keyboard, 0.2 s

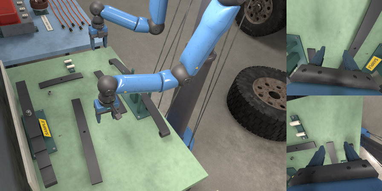R -174 787 1143, 2 100 -3, 87 0 49, 62. L -81 822 654, -5 99 12, -91 0 -41, 58. Base. Camera 1775, 7 71 70, 99 -10 0

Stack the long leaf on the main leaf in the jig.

R> a28 r2 w27 i1 L> a43 f13 s15 e1
